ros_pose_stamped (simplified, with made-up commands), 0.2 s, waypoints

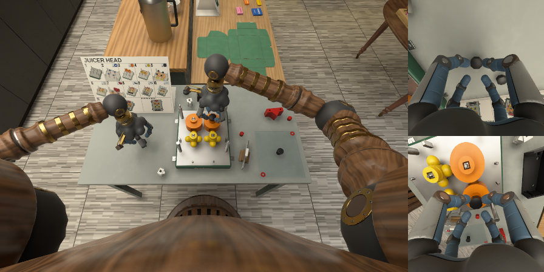R 565 -39 161, 0 0 -100, 53 -85 0, 43, tips 0 -31 179, 31 0 178, 1 32 179, -32 0 178. L 484 319 63, 0 0 -100, -55 84 0, 46, tips 0 33 179, 32 0 179, 0 -33 179, -32 0 179. Base. Head 0 64. Camera 99 2 886, 44 0 -90, 0 -100 0
right_pose: {position: {x: 0.5648, y: -0.0388, z: 0.1614}, orientation: {x: -0.962, y: -0.275, z: 0.001, w: 0.000}}
right_gripper: {position: 0.0433}
right_thumb: {thumb_x: 0.0000, thumb_y: -0.0314, thumb_z: 0.1785}
right_index: {index_x: 0.0311, index_y: 0.0003, index_z: 0.1784}
right_middle: {middle_x: 0.0007, middle_y: 0.0316, middle_z: 0.1789}
right_ring: {ring_x: -0.0317, ring_y: 0.0005, ring_z: 0.1785}
left_pose: {position: {x: 0.4842, y: 0.3194, z: 0.0627}, orientation: {x: -0.286, y: 0.958, z: -0.001, w: 0.002}}
left_gripper: {position: 0.0460}
left_thumb: {thumb_x: 0.0000, thumb_y: 0.0326, thumb_z: 0.1788}
left_index: {index_x: 0.0324, index_y: 0.0000, index_z: 0.1786}
left_middle: {middle_x: 0.0003, middle_y: -0.0330, middle_z: 0.1792}
left_ring: {ring_x: -0.0325, ring_y: 0.0003, ring_z: 0.1785}
base: {forward: 0.0000, left: 0.0000, turn_left: 0.000}
head: {pan: 0.001, tilt: 1.116}

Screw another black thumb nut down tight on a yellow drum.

right_pose: {position: {x: 0.5648, y: -0.0403, z: 0.1688}, orientation: {x: -0.961, y: -0.277, z: 0.001, w: 0.000}}
right_gripper: {position: 0.0556}
right_thumb: {thumb_x: 0.0000, thumb_y: -0.0403, thumb_z: 0.1790}
right_index: {index_x: 0.0405, index_y: -0.0001, index_z: 0.1789}
right_middle: {middle_x: -0.0003, middle_y: 0.0401, middle_z: 0.1789}
right_ring: {ring_x: -0.0402, ring_y: 0.0005, ring_z: 0.1790}
left_pose: {position: {x: 0.4841, y: 0.3198, z: 0.0567}, orientation: {x: -0.286, y: 0.958, z: -0.001, w: 0.002}}
left_gripper: {position: 0.0477}
left_thumb: {thumb_x: 0.0000, thumb_y: 0.0336, thumb_z: 0.1788}
left_index: {index_x: 0.0328, index_y: 0.0000, index_z: 0.1788}
left_middle: {middle_x: 0.0003, middle_y: -0.0340, middle_z: 0.1782}
left_ring: {ring_x: -0.0334, ring_y: 0.0003, ring_z: 0.1788}
base: {forward: 0.0000, left: -0.0001, turn_left: 0.000}
